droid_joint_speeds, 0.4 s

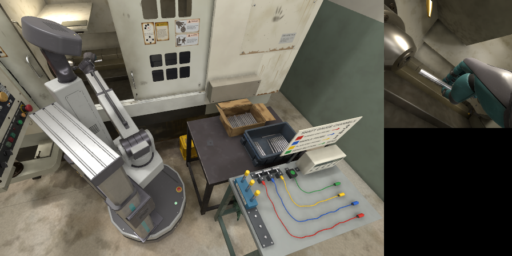R joints -76 105 152 -37 -38 37, 305 774 284, 36 50 -79, 47 64 61, 8, tips 14 36 121, 24 58 122, 6 61 123, -7 29 64, -17 31 57. Torso joints 408. Base. Camera -235 -574 1020, 53 38 -76, 62 -79 3

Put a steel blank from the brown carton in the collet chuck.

[-0.07, -0.01, 0.016, -0.20, -0.11, 0.23, 1.00, 0.000, 0.000, 0.000, 0.000, 0.000, 0.000, 0.000, 0.000, 0.000, 0.000, 0.000, 0.000, 0.000, 0.000, 0.000, 0.000, 0.000, 0.000, 0.000]
